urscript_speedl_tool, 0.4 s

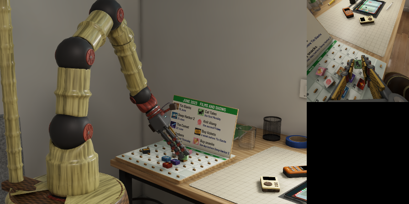R 112 700 1878, 60 79 -16, -25 0 -97, 25. Base. Camera 785, 0 26 97, 100 1 0

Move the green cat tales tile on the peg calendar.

speedl(in_tool([-0.025, -0.050, -0.018, 0.45, -0.04, -0.57]), a=5)
rq_move(224)
set_base([0.000, 0.000, 0.000])
